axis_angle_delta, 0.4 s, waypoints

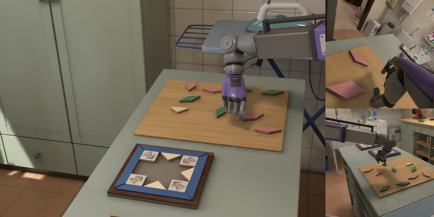R 599 -63 43, 1 1 -100, -33 94 1, 22, tips 16 18 107, 17 76 105, 6 36 87, -8 31 78, -18 32 70. Base. Camera 285 1260 814, 35 -80 -48, -92 -38 -4

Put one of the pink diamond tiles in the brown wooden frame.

position: -3.3 -6.0 -2.0; rotation: -0.15 0.12 0.98 3.1; gripper: 2.1; thumb: 0.0 0.2 -0.1; index: 0.0 0.0 0.0; middle: 0.0 0.0 0.1; ring: 0.0 0.0 -0.1; little: 0.0 0.0 0.1
base: 0.0 0.0 0.0
